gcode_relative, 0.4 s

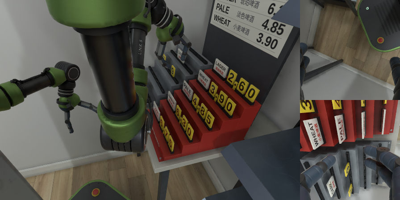R 465 -145 271, 24 -13 -96, -72 64 -27, 45, tips 0 -32 145, 12 30 147, -12 31 147. L 241 164 -28, 14 -44 -89, -83 43 -35, 126, tips 0 75 145, 12 -74 147, -12 -74 147. Base. Camera -69 -391 549, 65 43 -62, 55 -83 1

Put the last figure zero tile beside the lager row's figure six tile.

T1 G91 G1 X-0.1 Y-1.6 Z-0.8 A0.0 B0.0 C0.0 S45.4
